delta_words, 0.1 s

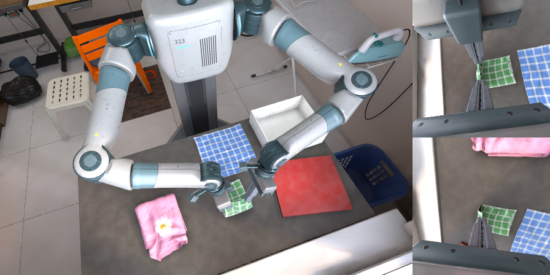R 22 947 282, 22 97 -7, -29 13 95, 2. L 98 934 306, -27 94 -22, -29 14 95, 2. Base. Camera 1048, -6 85 53, 100 7 0

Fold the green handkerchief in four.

R left 4 down 3 away 17 tipnear 3 tipright 1 open 3 L left 5 down 4 away 21 tipnear 3 tipright 1 close 1 B500500500
